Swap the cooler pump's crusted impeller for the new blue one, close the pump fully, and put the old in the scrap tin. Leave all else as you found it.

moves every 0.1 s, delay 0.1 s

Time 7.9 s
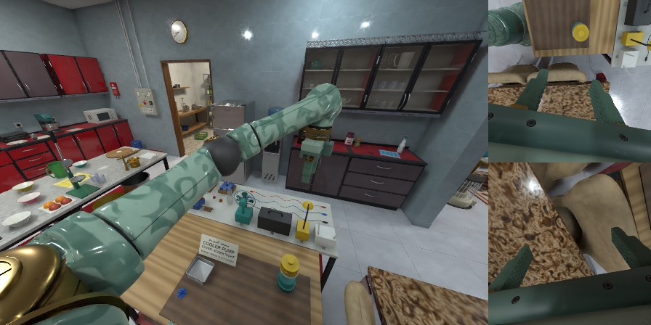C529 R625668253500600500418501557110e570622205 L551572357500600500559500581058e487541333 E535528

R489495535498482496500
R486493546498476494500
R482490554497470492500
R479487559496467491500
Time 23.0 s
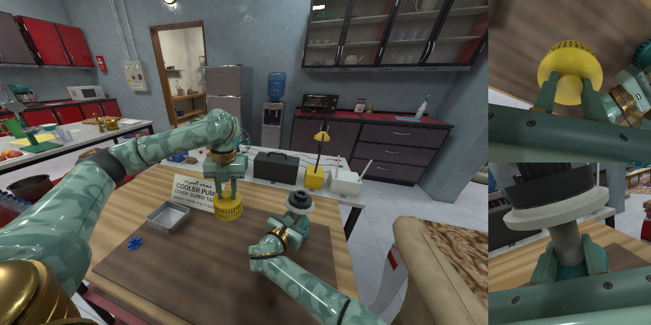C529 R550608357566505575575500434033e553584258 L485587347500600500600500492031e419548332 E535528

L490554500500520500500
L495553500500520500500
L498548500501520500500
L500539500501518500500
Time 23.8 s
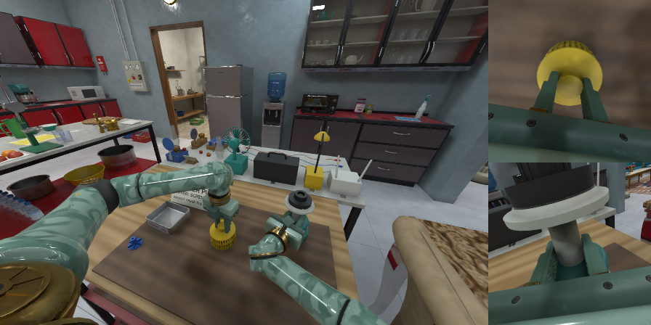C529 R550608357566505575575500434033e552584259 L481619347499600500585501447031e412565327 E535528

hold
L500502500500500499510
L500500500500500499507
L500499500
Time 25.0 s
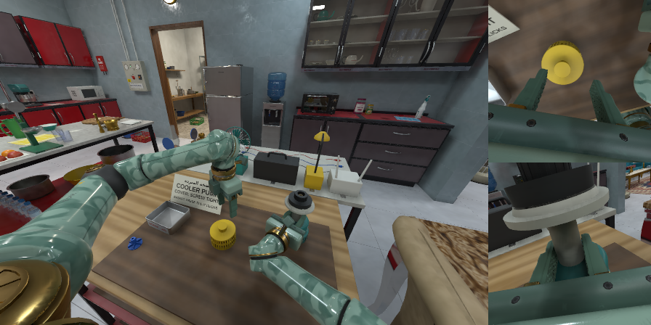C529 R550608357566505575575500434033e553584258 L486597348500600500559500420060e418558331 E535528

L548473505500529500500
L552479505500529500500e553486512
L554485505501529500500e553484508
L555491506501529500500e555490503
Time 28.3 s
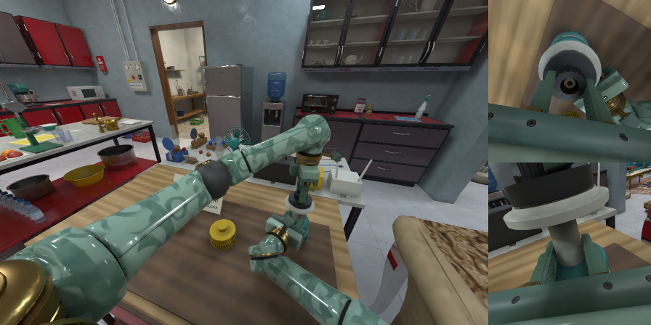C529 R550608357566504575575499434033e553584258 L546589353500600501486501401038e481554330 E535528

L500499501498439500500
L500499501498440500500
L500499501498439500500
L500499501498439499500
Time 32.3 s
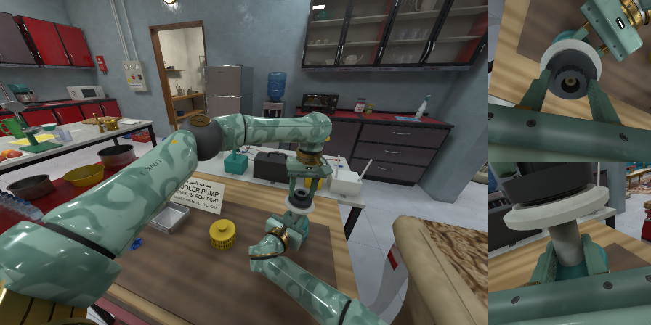C529 R550608357566504575575500434033e553585258 L546588354500600500402500522052e478529330 E535528

L499500500500560500500
L500500500500560500500
L500501500501560500500
L500501500501560500500
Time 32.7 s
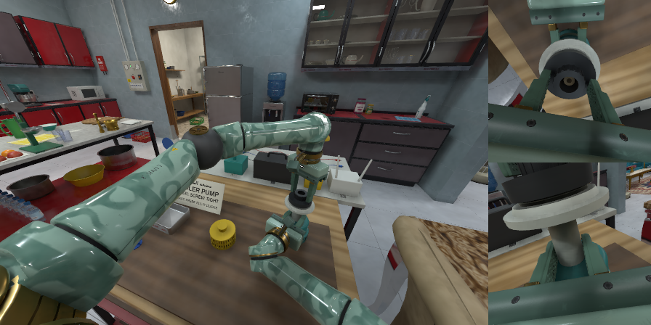C529 R550608357566504575575500434033e553584258 L546588354500600500456500590052e478535331 E535528

L500500500501559500500
L500500500501560500500
L500500500501560500500
L500500500500560500500e502509500
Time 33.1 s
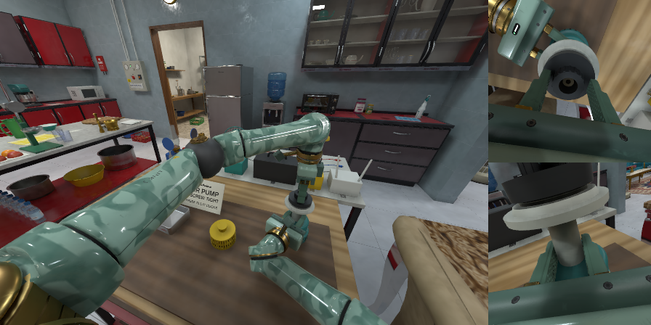C529 R550608357566504575575500434033e553584258 L546588354500600500542500591052e478541332 E535528

L500500500500560500500
L500500500501560499500
L500500500501560499500
L500501500501559500500
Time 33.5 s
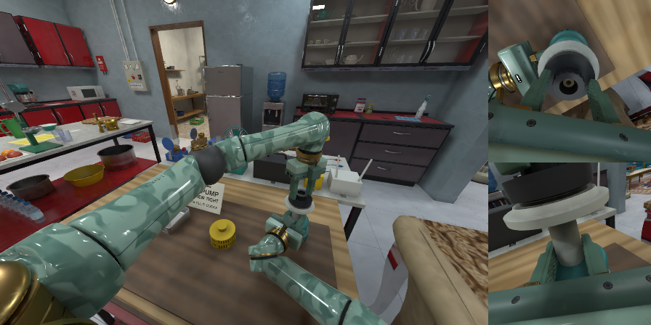C529 R550608356566504575575500434033e553584258 L546588354500600500594500535052e478546332 E535528

L500501500501560500500
L500500500501561500500
L500500500501560500500
L500500500500559500500
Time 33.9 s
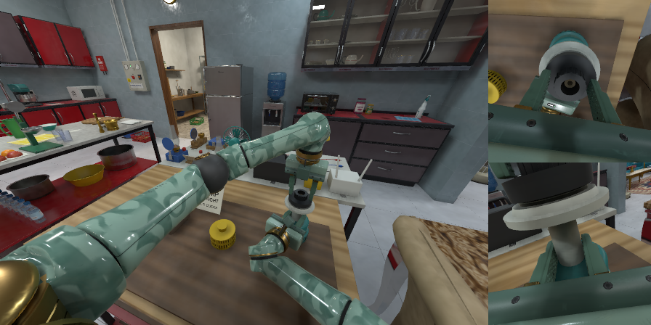C529 R550608356566504575575500434033e553584258 L546588354500600500580500440052e480551331 E535528

L499500500500560500500
L499500500501560499500e502507498
L500501500501558499500
L500500500501553500500
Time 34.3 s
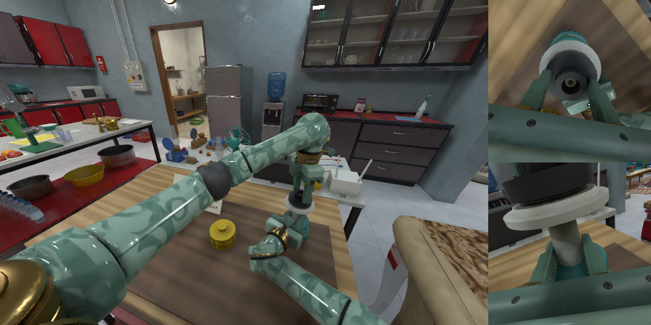C529 R550608357566504575575500434033e553584258 L546588354500600500515500401052e482556330 E535528

L501501500500544500500
L500500500500526500500
hold
hold
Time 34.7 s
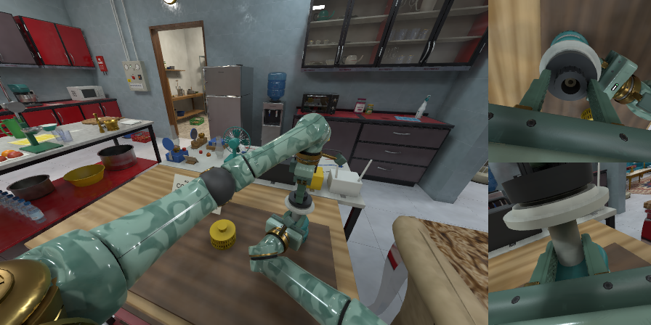C529 R550608357566504575575500434033e553584258 L546589354500600500453500412052e484559328 E535528

hold
L500500501500500500460
L500500501500500500460
L500500500500500500460
L500500501500500500490
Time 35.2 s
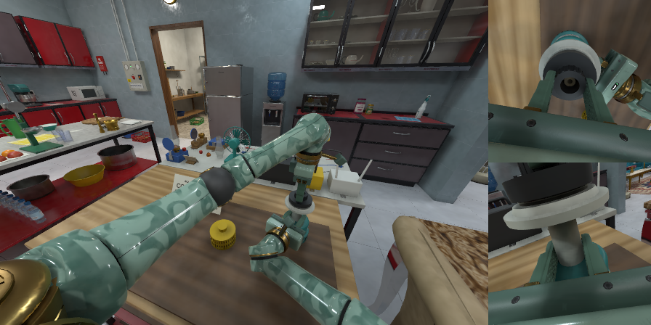C529 R550608357566504575575500434033e553584258 L546589354500600500453500412039e484559328 E535528

L501500501500497500490
L501499501500482501490
L501499501500465501500
L500499501499451500500
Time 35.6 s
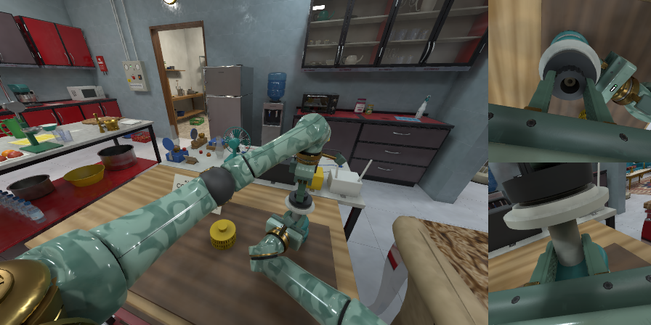C529 R550608357566504575575500434033e553584258 L546589354500600500463500407039e483558329 E535528

L500499500499443500500
L501499501499439500500
L501499501499439500500
L501498501499438500500
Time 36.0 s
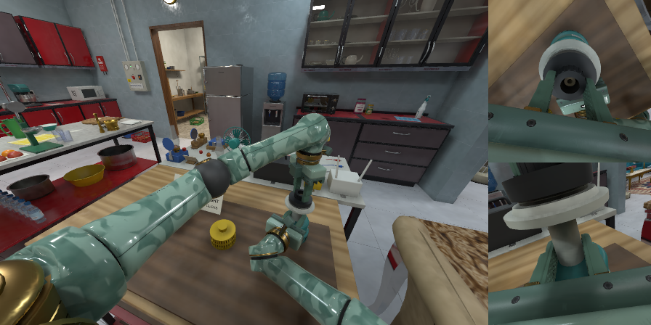C529 R550608357566504575575499434033e553584258 L546589354500600501528501404039e481553330 E535528

L501498501499439500500
L501498501499439499500
L500498501499439499500
L500498501499439499500
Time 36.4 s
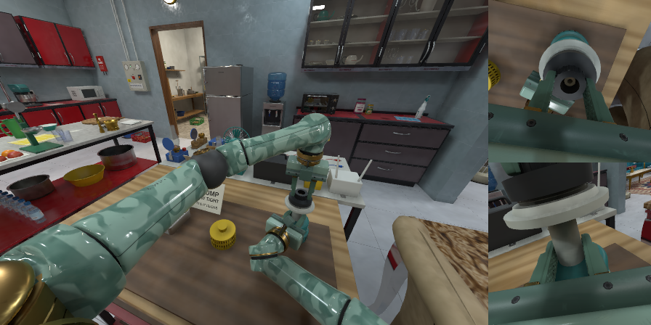C529 R550608357566504575575499434033e553584258 L546589354499600501596501473039e479547331 E535528

L500498501499440499500
L500497502499439499500
L500497502499439499500
L500497502500439499500
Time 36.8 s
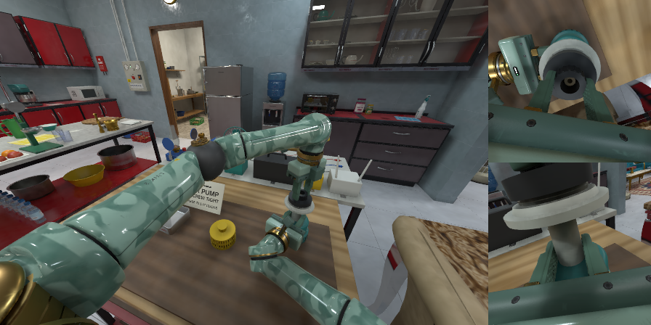C529 R550608357566504575575499434033e553584258 L546588353499600500582501557039e478542332 E535528

L500497501500439499500
L500497501500439499500
L500496501500439499500
L500496501499439500500
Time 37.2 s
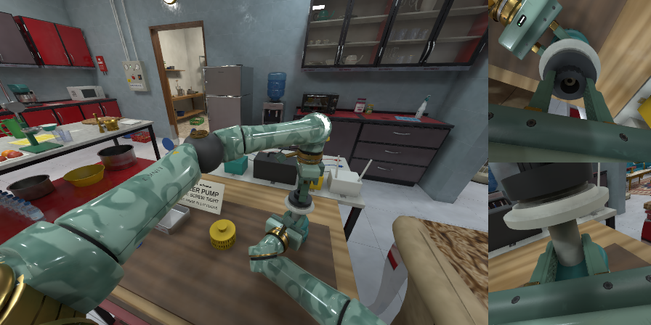C529 R550608357566504575575499434033e553584258 L546588353499600500507500600039e478537331 E535528

L500496501499439500500
L500496500499439499500e500482497
L500496500499440499500
L500496500499440499500
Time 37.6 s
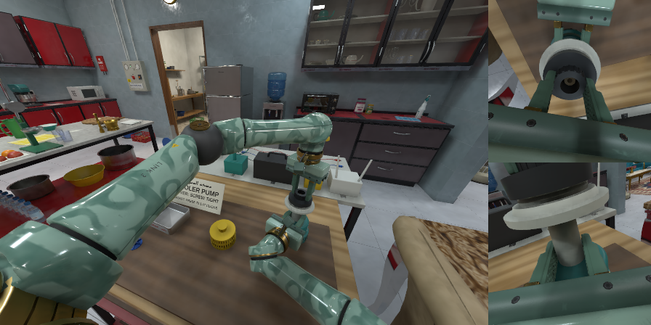C529 R550608357566504575575499434033e553585258 L546588354499600500434499576039e478531330 E535528

L500495500499440499500
L501495500499440499500
L501495500499440499500e501492497
L501495500499440499500e499497499
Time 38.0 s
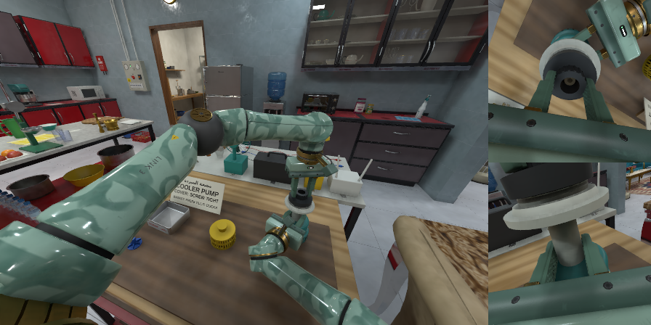C529 R550608356566504575575499434033e553584258 L546588354499600500401499485039e479525328 E535528

L501495500500441498500e499496500
L502495500500447498500e499491497
L502495500500456498500e501488496
L502495500500474499500
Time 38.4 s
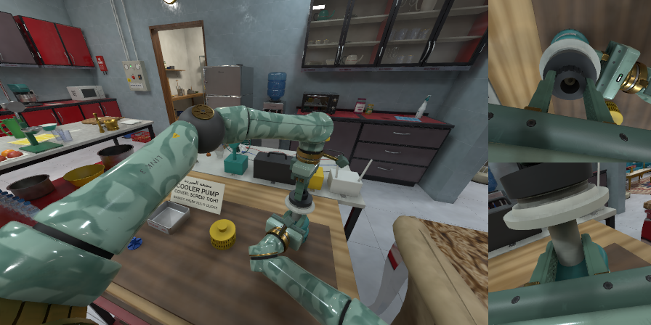C529 R550608357566504575575499434033e553584258 L546588354499600500445499416039e480523327 E535528

L500500500500491500500
hold
hold
L491490504500501500500
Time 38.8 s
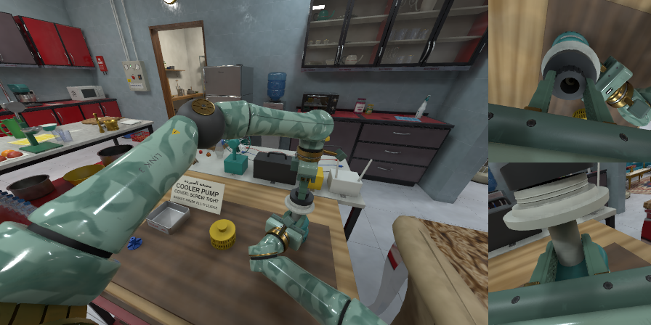C529 R550608357566504575575500434033e553584258 L546587354500600500467500406038e480521326 E535528

L481481509500502500500
L467484515500504500500
L456494520500505500500
L451504523499505500500
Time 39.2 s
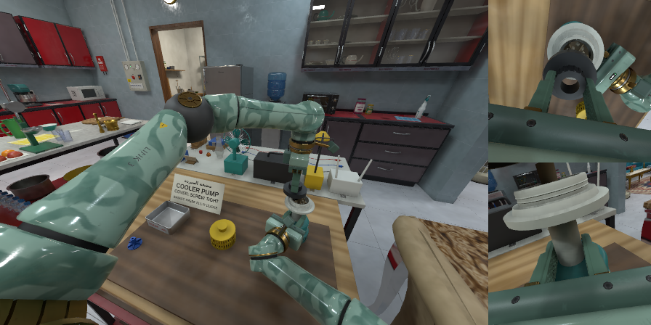C529 R550608357566504575575500434033e553584258 L538581357500600501464501407038e472518328 E535528

L452512523499505501500
L456522521500505501500
L460530519501505501500
L466538516500505500500
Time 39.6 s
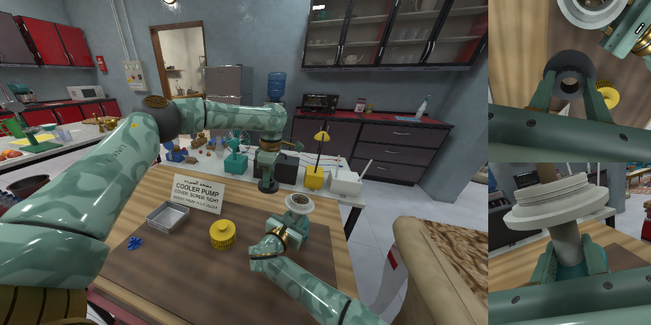C529 R550608357566505575575500434033e553584258 L518586367500600500457500410038e455521333 E535528

L474544513500505500500
L481549510500505500500
L486551507501504500500
L491552504501504500500e501523504
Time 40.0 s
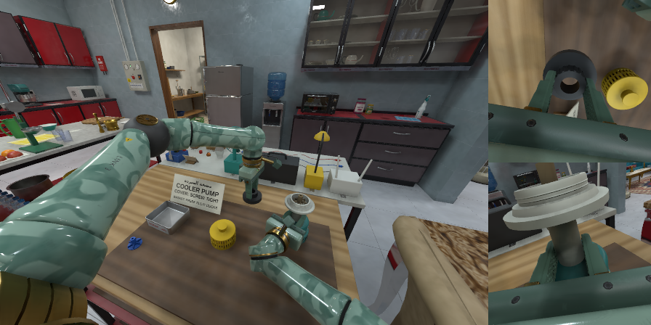C529 R550608357566505575575500434033e553584258 L507602372500600500451500413038e447532336 E535528

L496548502500505500500
L499538501500504500500
L499526501501502500500
L500512500
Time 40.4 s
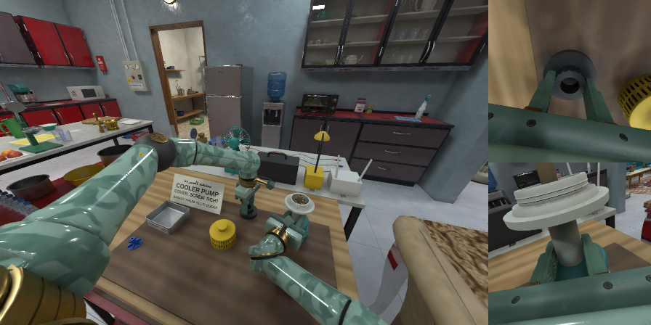C529 R550608356566505575575500434033e553584258 L504623374500600499445499417038e448542337 E535528

L501503500500501500500
hold
hold
L500501500500500500510
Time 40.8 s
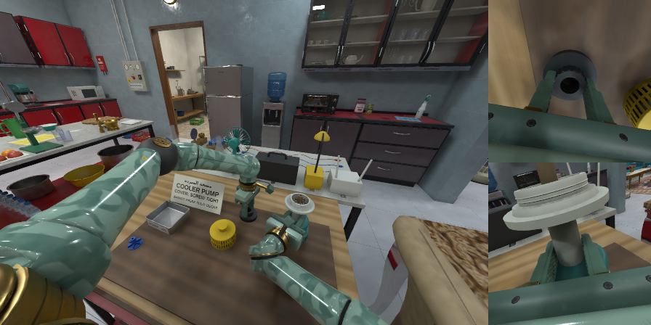C529 R550608357566505575575500434033e553584258 L504628374500600500443500418039e449543338 E535528

L500499500500499500506
L500498500
L500495500500501500507
L500483499500507500500
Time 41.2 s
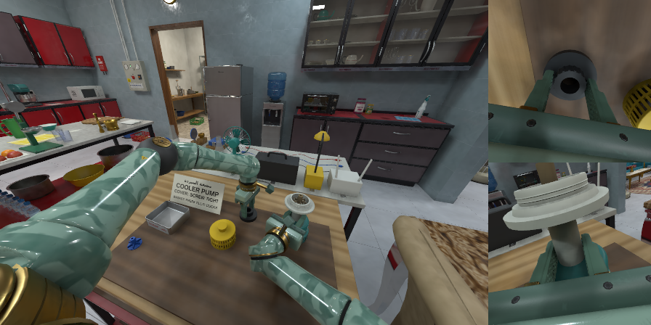C529 R550608357566504575575500434033e553584258 L504627374500600500444500417045e448543337 E535528

L501468499500513500500
L503455498500522500500
L506448497500530500470
L512446494500534500500
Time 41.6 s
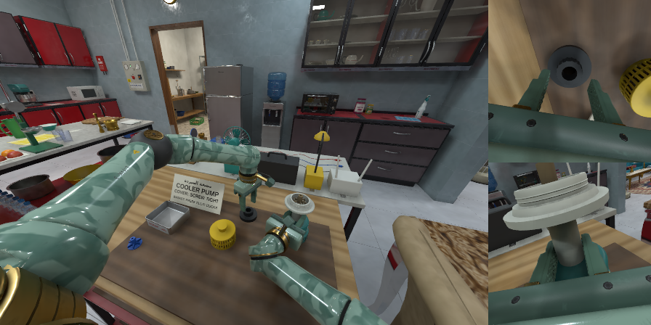C529 R550608357566504575575500434033e553584258 L504615373500600500429500430054e446538337 E535528

L519448491500534500500
L528454487500534501500
L535461483500534501500
L542470480500534500500
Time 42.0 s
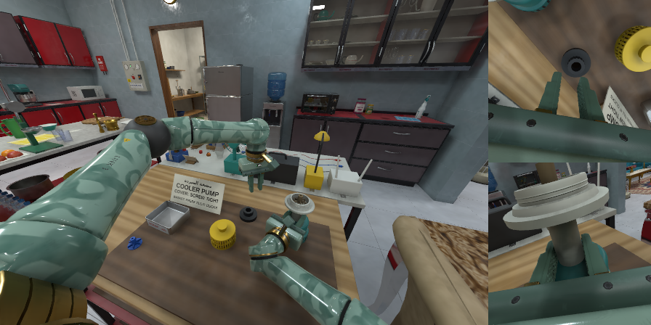C529 R550608357566504575575500434033e553584258 L510596371501600500406501467024e449530336 E535528

L546479478500534500500e537492494
L549489477500534500500
L550495477500532500500
L544501479500525500500
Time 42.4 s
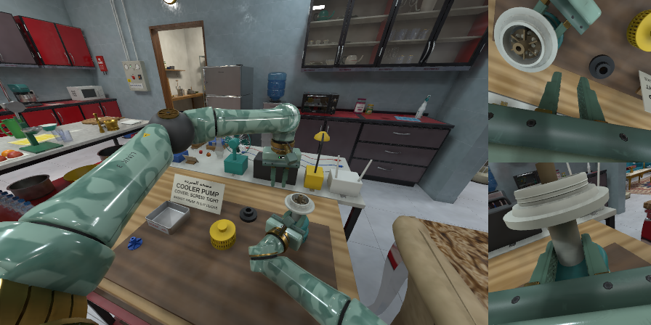C529 R550608357566504575575500434033e553584258 L531584361500600500403500523024e465527333 E535528

L534503483501518500500
L519503491501509499500
L507501497500503499500
hold
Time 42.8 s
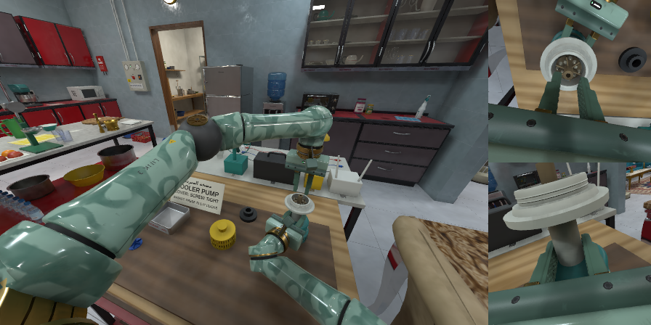C529 R550608357566504575575500434033e552584258 L546584354500600500413499550024e478530330 E535528

hold
L499510501
L499518501
L499519500
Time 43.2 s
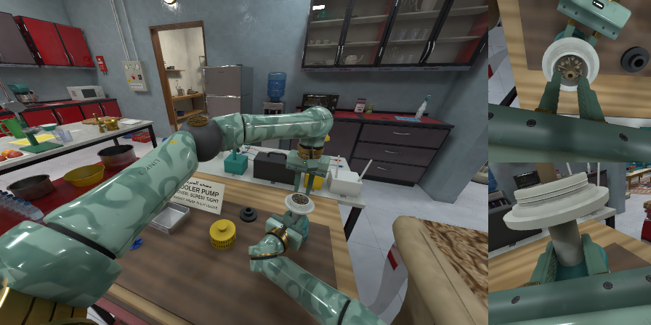C529 R550608357566504575575500434033e553584258 L546586354500600500413500550024e478531330 E535528

L500513500
L500508500
hold
hold
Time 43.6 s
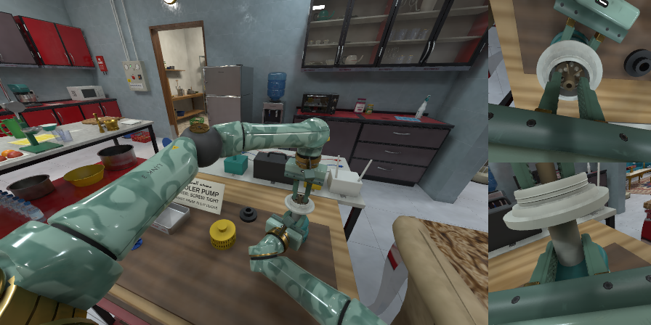C529 R550608357566504575575500434033e553584258 L546592354500600500413500550024e477534331 E535528

L500499500
hold
hold
L500500500500500500476
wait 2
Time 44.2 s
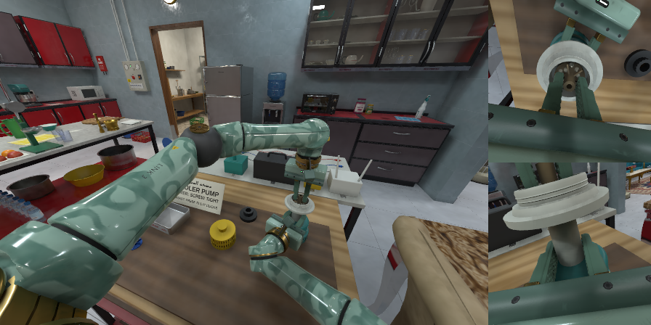C529 R550608357566504575575500434033e553584258 L546592354500600500413500550013e477534331 E535528

hold
L500497500
L500491500
L498481500
L495471500
L482472499
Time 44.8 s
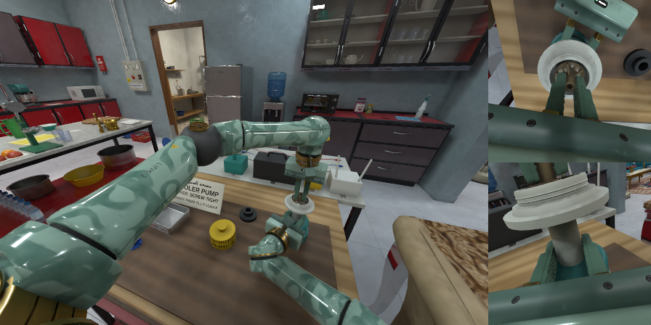C529 R550608356566504575575500434033e553584258 L546589353500600500413500550013e477532331 E535528

L463481498
L450492499
L446497498
L446500498
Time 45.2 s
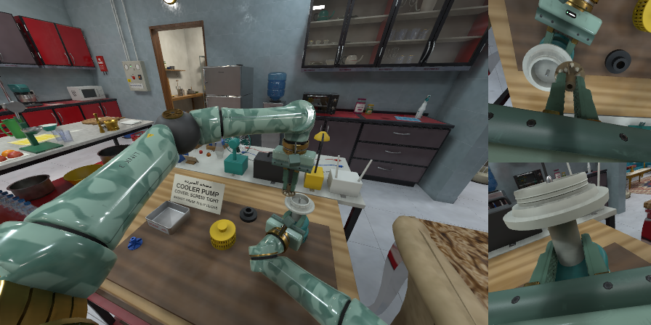C529 R550608357566504575575500434033e553584258 L533581353501600501413500550013e462527334 E535528

L446502498
L445505498
L445506498
L445508498
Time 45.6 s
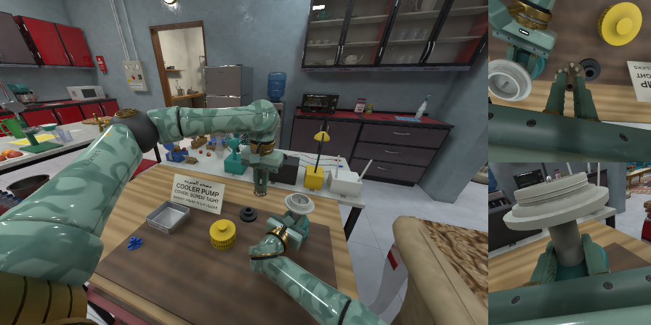C529 R550608357566505575575500434033e553584258 L510581353501600501413501550013e439527335 E535528

L447511498
L447514498
L448517498500500501500
L450522498
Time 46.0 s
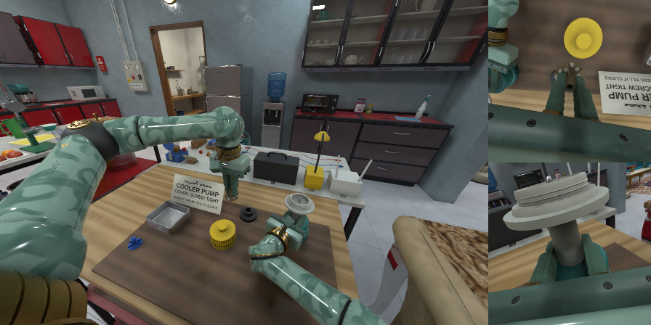C529 R550608357566505575575500434033e553584258 L487585352501600500413501550013e418533330 E535528

L452527499
L456532499
L461537499
L468541499
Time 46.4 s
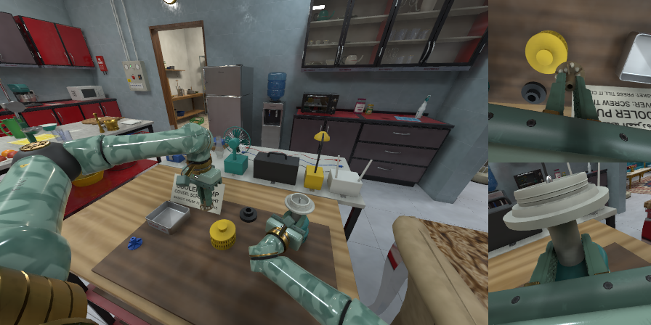C529 R550608357566505575575500434033e553584258 L467596351501600500413501550013e401541321 E535528

L474545500
L481548500
L489549500
L494542500
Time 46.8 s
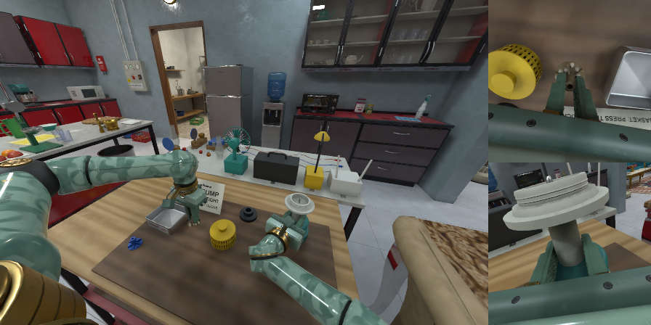C529 R550608357566505575575500434033e553584258 L456612351500600500413500550013e394547315 E535528

L498530500
L500518501
hold
L500504500500500500500
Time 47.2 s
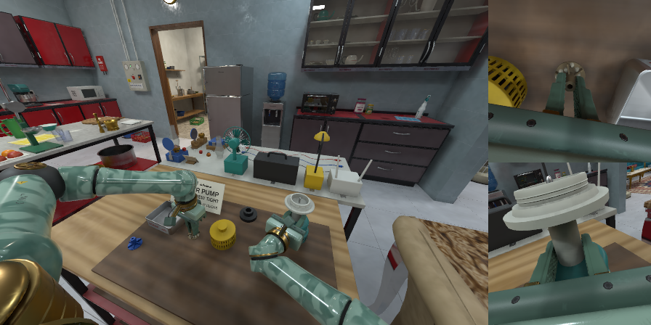C529 R550608357566505575575500434033e553584258 L454628351500600500413500550013e395549317 E535528

hold
hold
L500501500500500500510
L500499500500500500507
L501497500
